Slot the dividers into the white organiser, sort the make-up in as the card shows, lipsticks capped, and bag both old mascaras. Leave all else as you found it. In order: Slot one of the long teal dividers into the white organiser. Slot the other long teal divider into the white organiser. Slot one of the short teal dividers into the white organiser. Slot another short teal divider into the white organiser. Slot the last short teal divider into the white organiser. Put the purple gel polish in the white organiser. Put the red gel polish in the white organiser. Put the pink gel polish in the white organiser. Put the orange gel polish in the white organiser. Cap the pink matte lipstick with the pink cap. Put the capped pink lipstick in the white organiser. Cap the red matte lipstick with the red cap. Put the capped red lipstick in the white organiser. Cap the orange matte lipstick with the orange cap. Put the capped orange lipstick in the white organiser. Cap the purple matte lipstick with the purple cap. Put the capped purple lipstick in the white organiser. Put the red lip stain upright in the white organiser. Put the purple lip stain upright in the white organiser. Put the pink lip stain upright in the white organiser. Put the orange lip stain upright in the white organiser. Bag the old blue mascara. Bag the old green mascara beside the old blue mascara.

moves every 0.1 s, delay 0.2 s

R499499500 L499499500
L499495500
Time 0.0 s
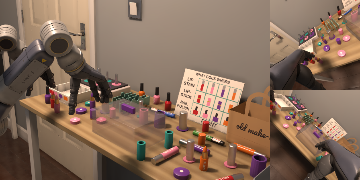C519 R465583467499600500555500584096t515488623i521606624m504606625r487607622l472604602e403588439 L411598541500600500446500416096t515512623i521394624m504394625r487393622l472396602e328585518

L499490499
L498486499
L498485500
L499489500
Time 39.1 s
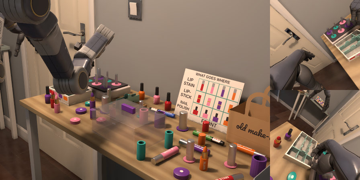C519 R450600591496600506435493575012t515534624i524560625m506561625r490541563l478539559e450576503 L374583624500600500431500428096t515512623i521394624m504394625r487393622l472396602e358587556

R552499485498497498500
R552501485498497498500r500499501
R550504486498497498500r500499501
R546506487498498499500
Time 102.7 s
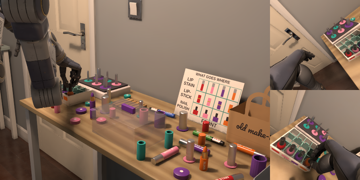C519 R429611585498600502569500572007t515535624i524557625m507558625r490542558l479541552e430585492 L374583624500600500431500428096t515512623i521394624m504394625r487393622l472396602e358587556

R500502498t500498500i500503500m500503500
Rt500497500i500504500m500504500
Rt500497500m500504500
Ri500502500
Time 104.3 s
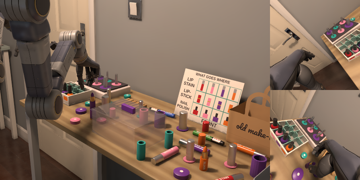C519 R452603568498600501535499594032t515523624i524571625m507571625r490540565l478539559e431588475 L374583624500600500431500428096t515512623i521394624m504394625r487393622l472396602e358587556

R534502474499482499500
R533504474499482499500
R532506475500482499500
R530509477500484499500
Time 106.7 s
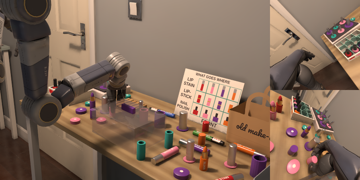C519 R477618549500600500489500599019t515528624i524562625m506563626r490540566l479539559e431589472 L374583624500600500431500428096t515512623i521394624m504394625r487393622l472396602e358587556

R500487499
Rt501512497i499494499m500494498r500500497l501500497
R499499499r500500497
Rl501501498
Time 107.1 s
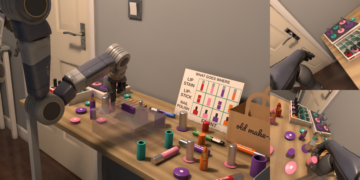C519 R477613549500600500489500599017t515530624i524561625m506562625r491540563l479539556e433589473 L374583624500600500431500428096t515512623i521394624m504394625r487393622l472396602e358587556

R499498499r499500497l500500498
R498490499
R494480501r500501497l500500498
R481474504
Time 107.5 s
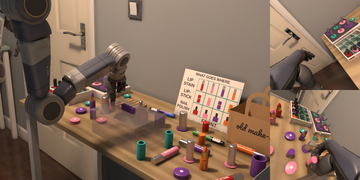C519 R477611549500600500489500599017t515530624i524561625m506562625r490540559l479539554e433588474 L374583624500600500431500428096t515512623i521394624m504394625r487393622l472396602e358587556

R467473506
R456479507r499501499l500501499
R451487509
R449494510
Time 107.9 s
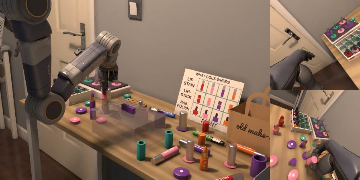C519 R464600552500600500489500599017t515530624i524561625m506562625r490541557l479540552e432589473 L374583624500600500431500428096t515512623i521394624m504394625r487393622l472396602e358587556

R448498510r500501499l500501499
R449500510
R449500509
R450500509
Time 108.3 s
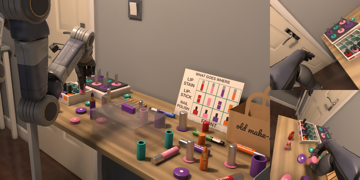C519 R442599556500600500489500599017t515530624i524561625m506562625r490542556l478541551e429589469 L374583624500600500431500428096t515512623i521394624m504394625r487393622l472396602e358587556

R454501509
R464502506
R476502504
R488501501
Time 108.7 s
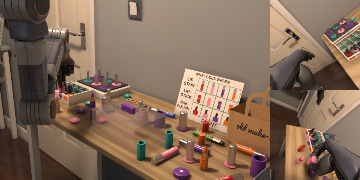C519 R422600560500600500489500599017t515530624i524561625m506562625r490542556l478541551e429589469 L374583624500600500431500428096t515512623i521394624m504394625r487393622l472396602e358587556

hold
hold
hold
hold
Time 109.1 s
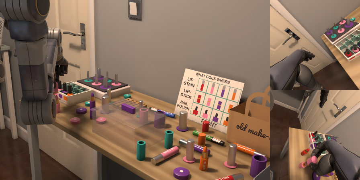C519 R419600561500600500489500599017t515530624i524561625m506562625r490542556l478541551e430589470 L374583624500600500431500428096t515512623i521394624m504394625r487393622l472396602e358587556

R502507499
R503514498
R502517498
R501516499
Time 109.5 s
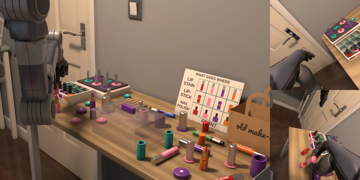C519 R420604561500600500489500599017t515530624i524561625m506562625r490542556l478541551e429589467 L374583624500600500431500428096t515512623i521394624m504394625r487393622l472396602e358587556

R500517499
R500516499
R500510498
hold
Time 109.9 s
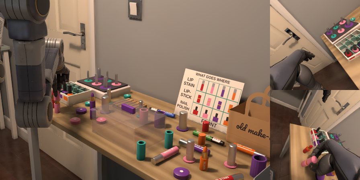C519 R420611561500600500489500599017t515530624i524561625m506562625r490542556l478541551e428589464 L374583624500600500431500428096t515512623i521394624m504394625r487393622l472396602e358587556

hold
hold
R499501499t501506499i499497499m500497499
Rt500501500i500499500m500499500
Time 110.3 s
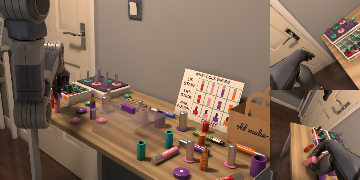C519 R420611560500600500489500599017t515530624i524561625m506562625r490542556l478541551e428589463 L374583624500600500431500428096t515512623i521394624m504394625r487393622l472396602e358587556

R500500499t500499500i500502500m500502500
R500497499t500498500i500503500m500503500
R500489499t500497500i500504500m500504500
R501481499t500503500i500498500m500499500r500498510l501498509
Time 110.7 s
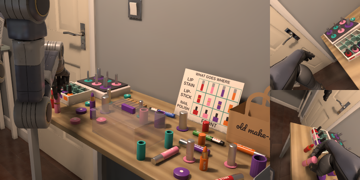C519 R420611560500600500489500599020t515528624i524563625m507564625r490542556l478541551e428589463 L374583624500600500431500428096t515512623i521394624m504394625r487393622l472396602e358587556

R501485498t501508499i500495499m500495499r500498509l501498508
R500493498t501513497i499492498m499492498r500500504l500499504
R500498499t500504500i500495500m500495500r500500503l500500502
Rt500501501m500497501
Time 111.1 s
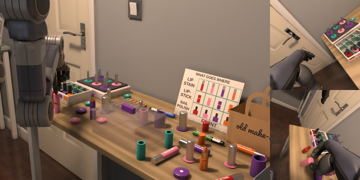C519 R420606560500600500489500599011t515534623i523559625m506560624r490540564l479539558e428589466 L374583624500600500431500428096t515512623i521394624m504394625r487393622l472396602e358587556

R500501499i501498501m500497501
Rt500502501i500496500m500496500l500500501
R500501499t500504500i500495500m500495500
R500501499t500505500i500495500m500495500
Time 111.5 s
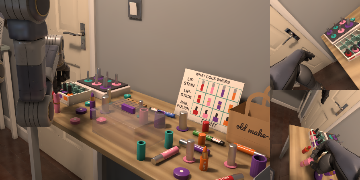C519 R420606560500600500489500599006t515535624i524556625m506556625r490540566l479539559e428589466 L374583624500600500431500428096t515512623i521394624m504394625r487393622l472396602e358587556

Rt500505500m500496500
R500502499t500504500
R500506499t500503500m500499500
R500509498t500505498i499497499m500497499r500500499l500500499
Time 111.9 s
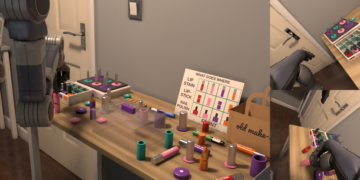C519 R420607561500600500489500599000t515540625i524551626m506551625r490540566l479539560e428589465 L374583624500600500431500428096t515512623i521394624m504394625r487393622l472396602e358587556

R500512498t501510496i498494498m500495497r500500497l500500497
R500516499t501513495i498493497m499493496l501500497
R500518499m499494497r500500497
R500520499m499495498r500500497l501501498
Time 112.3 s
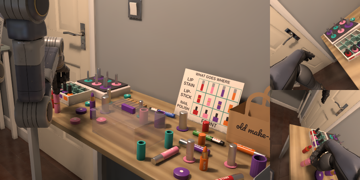C519 R420607560500600502489498599000t515542624i524550625m506549624r490540564l479539557e428589465 L374583623500600500431500428096t515512623i521394624m504394625r487393622l472396602e358587556

Rr500500497l501501498
Ri498495498r500500497l500500498
R501515499r500500497l500500498
R500510499l500500498
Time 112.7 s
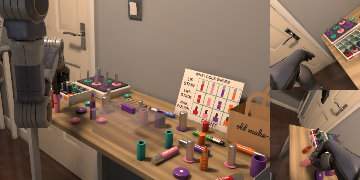C519 R420607560500600502489498599000t515542623i524549625m506549625r490540561l479540555e428589465 L374583623500600500430500428096t515512623i521394624m504394625r487393622l472396602e358587556

R501504499r500501497l500501498
R500499499t502511496
R500496499t501504498i500501500m500502499r500500501l500500501
R500494499t500491500i501512501m501512500r500499504l501498503
